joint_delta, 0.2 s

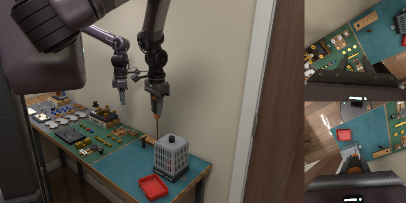R joints 118 -6 -129 102 -44 19 4, 395 42 300, 0 0 -100, -21 98 0, 29. L joints 97 84 -122 125 -68 -14 -57, 316 341 247, 0 0 -100, -9 -100 0, 44. Torso joints 942. Base. Camera 116 -721 647, 30 88 -36, 94 -33 -1

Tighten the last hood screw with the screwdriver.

R505499491501513504237471 L499498499499502499500500 T501 B500500500
